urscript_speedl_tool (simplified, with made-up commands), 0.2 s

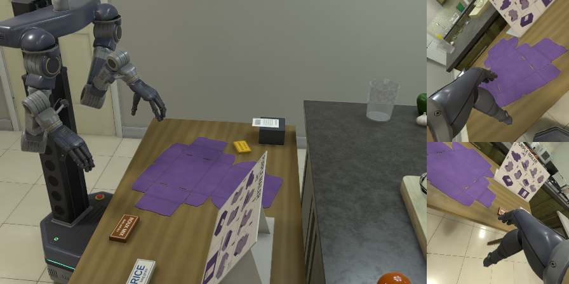R -468 850 1339, 0 100 0, 92 0 -38, 96, tips 15 -12 123, 21 106 124, 4 106 125, -13 107 122, -28 104 102. L -258 802 1600, 0 100 0, -92 0 38, 96, tips 15 12 123, 21 -106 124, 4 -106 125, -13 -107 122, -28 -104 102. Base. Camera 1008, 0 50 87, 100 0 0

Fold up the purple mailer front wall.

right: speedl(in_tool([0.000, 0.000, 0.000, 0.00, 0.00, 0.00]), a=5)
right: rq_move(0)
right: set_thumb([0.000, 0.000, 0.000])
right: set_index([0.000, 0.000, 0.000])
right: set_middle([0.000, 0.000, 0.000])
right: set_ring([0.000, 0.000, 0.000])
right: set_little([0.000, 0.000, 0.000])
left: speedl(in_tool([0.000, 0.000, 0.000, 0.00, 0.00, 0.00]), a=5)
left: rq_move(0)
left: set_thumb([0.000, 0.000, 0.000])
left: set_index([0.000, 0.000, 0.000])
left: set_middle([0.000, 0.000, 0.000])
left: set_ring([0.000, 0.000, 0.000])
left: set_little([0.000, 0.000, 0.000])
set_base([0.132, -0.218, 0.00])
